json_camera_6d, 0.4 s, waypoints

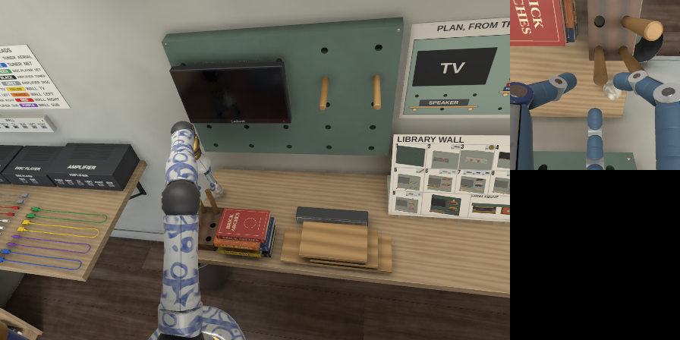R -175 51 1320, 19 66 72, -73 -40 56, 46, tips 0 -31 146, 27 15 146, -27 16 146. Base. Camera 1186, -18 -66 -73
{"arm": {"position": [-0.175, 0.051, 1.320], "rotation": [-0.655, 0.636, -0.408, -0.731, -0.396, 0.556], "gripper": 0.046, "thumb": [0.000, -0.031, 0.146], "index": [0.027, 0.015, 0.146], "middle": [-0.027, 0.016, 0.146]}, "base": [0.000, 0.000, 0.000]}

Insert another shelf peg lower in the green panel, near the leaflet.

{"arm": {"position": [-0.180, 0.059, 1.327], "rotation": [-0.655, 0.637, -0.408, -0.732, -0.399, 0.552], "gripper": 0.046, "thumb": [0.000, -0.032, 0.146], "index": [0.027, 0.016, 0.146], "middle": [-0.027, 0.016, 0.146]}, "base": [0.000, 0.000, 0.000]}
